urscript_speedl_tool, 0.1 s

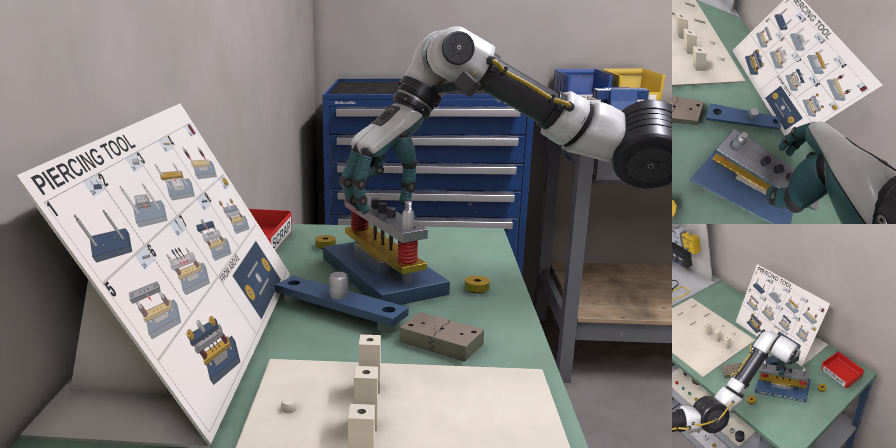R 65 281 959, 2 100 0, -92 2 -39, 55, tips 15 12 124, 23 81 126, 6 81 125, -10 40 61, -21 39 55. Base. Camera 1263, -1 31 95, 100 2 0

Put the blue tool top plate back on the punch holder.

speedl(in_tool([0.000, 0.000, 0.000, 0.00, 0.00, 0.00]), a=5)
rq_move(115)
set_thumb([0.000, 0.000, 0.000])
set_index([0.000, 0.000, 0.000])
set_middle([0.000, 0.000, 0.000])
set_ring([0.000, 0.004, 0.016])
set_little([-0.004, 0.008, 0.023])
set_base([0.000, 0.000, 0.00])
